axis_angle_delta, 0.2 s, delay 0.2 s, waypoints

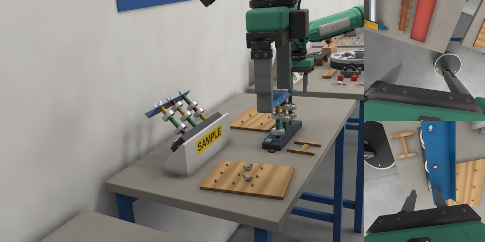R 530 -401 185, 0 0 -100, 99 -12 0, 44. L 392 579 453, 0 0 -100, 0 -100 0, 110. Base. Camera 264 1134 611, 43 -84 -32, -90 -43 -10

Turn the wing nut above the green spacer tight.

right position: 2.5 -1.5 0.0; rotation: 0.75 -0.61 0.24 0.2
left position: 0.0 0.0 0.0; rotation: 0.05 -1.00 0.04 0.1
base: 0.0 0.0 0.0
